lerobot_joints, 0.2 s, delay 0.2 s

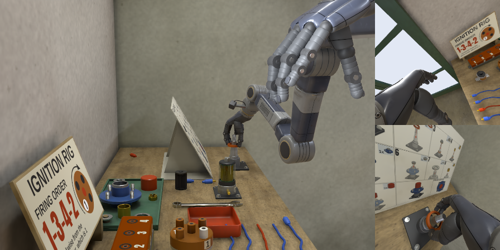R joints 83 21 -1 97 9 -82 -13, 186 -650 102, 0 0 -100, 39 -92 0, 46, tips 14 17 124, 24 77 125, 6 78 125, -10 43 56, -22 42 51. L joints 82 87 -47 98 84 -98 12, 427 410 411, 0 0 -100, -100 0 0, 96, tips 15 12 123, 21 -106 124, 4 -106 125, -13 -107 122, -28 -104 102. Torso joints 671. Base. Camera 702 902 461, -20 -96 -17, -98 21 0
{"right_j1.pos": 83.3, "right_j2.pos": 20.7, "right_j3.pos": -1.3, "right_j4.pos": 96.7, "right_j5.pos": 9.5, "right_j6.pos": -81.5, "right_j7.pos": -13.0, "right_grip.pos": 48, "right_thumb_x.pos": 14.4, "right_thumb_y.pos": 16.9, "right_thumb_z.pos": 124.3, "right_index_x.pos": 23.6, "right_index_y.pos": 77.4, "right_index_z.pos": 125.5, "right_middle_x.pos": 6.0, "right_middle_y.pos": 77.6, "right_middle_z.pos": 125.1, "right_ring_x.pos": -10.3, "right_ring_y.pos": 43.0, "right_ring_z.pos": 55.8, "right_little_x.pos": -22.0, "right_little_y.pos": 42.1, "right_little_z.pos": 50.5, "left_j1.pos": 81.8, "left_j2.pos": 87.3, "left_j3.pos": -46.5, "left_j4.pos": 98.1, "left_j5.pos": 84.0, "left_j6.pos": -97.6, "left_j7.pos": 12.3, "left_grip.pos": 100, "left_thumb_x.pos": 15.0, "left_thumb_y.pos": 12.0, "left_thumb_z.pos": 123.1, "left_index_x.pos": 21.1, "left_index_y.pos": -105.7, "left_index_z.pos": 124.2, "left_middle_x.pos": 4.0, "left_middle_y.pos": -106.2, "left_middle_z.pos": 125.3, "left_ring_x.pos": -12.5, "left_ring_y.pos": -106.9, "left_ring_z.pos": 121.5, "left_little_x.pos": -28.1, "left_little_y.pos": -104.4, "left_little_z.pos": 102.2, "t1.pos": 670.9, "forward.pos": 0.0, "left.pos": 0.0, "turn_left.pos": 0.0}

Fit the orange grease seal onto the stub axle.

{"right_j1.pos": 82.9, "right_j2.pos": 17.3, "right_j3.pos": -0.9, "right_j4.pos": 93.4, "right_j5.pos": 9.5, "right_j6.pos": -74.8, "right_j7.pos": -14.2, "right_grip.pos": 32, "right_thumb_x.pos": 15.6, "right_thumb_y.pos": 32.5, "right_thumb_z.pos": 121.7, "right_index_x.pos": 22.7, "right_index_y.pos": 68.8, "right_index_z.pos": 124.4, "right_middle_x.pos": 6.0, "right_middle_y.pos": 70.0, "right_middle_z.pos": 124.0, "right_ring_x.pos": -10.6, "right_ring_y.pos": 42.5, "right_ring_z.pos": 55.6, "right_little_x.pos": -21.6, "right_little_y.pos": 42.1, "right_little_z.pos": 50.4, "left_j1.pos": 81.9, "left_j2.pos": 87.3, "left_j3.pos": -46.5, "left_j4.pos": 98.1, "left_j5.pos": 84.0, "left_j6.pos": -97.6, "left_j7.pos": 12.3, "left_grip.pos": 100, "left_thumb_x.pos": 15.0, "left_thumb_y.pos": 12.0, "left_thumb_z.pos": 123.1, "left_index_x.pos": 21.1, "left_index_y.pos": -105.7, "left_index_z.pos": 124.2, "left_middle_x.pos": 4.0, "left_middle_y.pos": -106.2, "left_middle_z.pos": 125.3, "left_ring_x.pos": -12.5, "left_ring_y.pos": -106.9, "left_ring_z.pos": 121.5, "left_little_x.pos": -28.1, "left_little_y.pos": -104.4, "left_little_z.pos": 102.2, "t1.pos": 670.9, "forward.pos": 0.0, "left.pos": 0.0, "turn_left.pos": 0.0}
